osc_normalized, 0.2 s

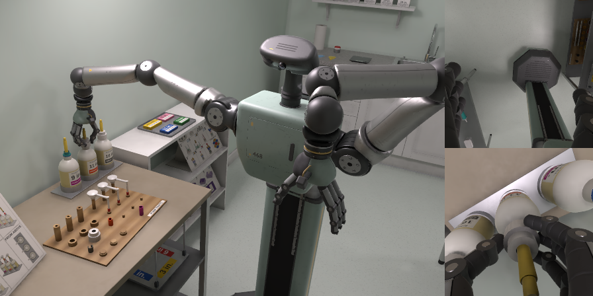R 198 -855 182, 8 2 -100, 97 -24 7, 35, tips 0 -24 145, 23 15 145, 0 28 147, -23 16 146. L 425 234 420, 0 0 -100, 0 -100 0, 126, tips 0 76 145, 23 -74 147, 0 -74 147, -23 -74 147. Base. Camera 1174 480 940, -75 -49 -44, -56 83 5

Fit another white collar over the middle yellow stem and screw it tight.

[0.002, 0.011, -0.002, -0.001, -0.005, -0.656, 0.68, 0.000, 0.000, 0.000, 0.000, 0.000, 0.000, 0.000, 0.000, 0.000, 0.000, 0.000, 0.000, 0.000, 0.000, 0.000, 0.000, 0.000, 0.000, -1.00, 0.000, 0.000, 0.000, 0.000, 0.000, 0.000, 0.000, 0.000, 0.000, 0.000, 0.000, 0.000, 0.000, 0.000, 0.000]
